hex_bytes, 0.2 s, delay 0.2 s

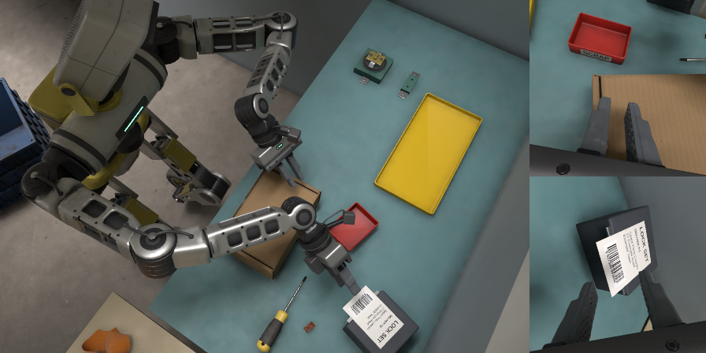R 150 982 173, 53 62 -59, 41 -79 -46, 44. L 42 971 424, 47 74 -48, -72 0 -70, 16. Base. Camera 1099, -3 91 41, 100 3 0

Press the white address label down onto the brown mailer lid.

8037F78F47FF7DB7FE98A800800800800800800D9D800800800
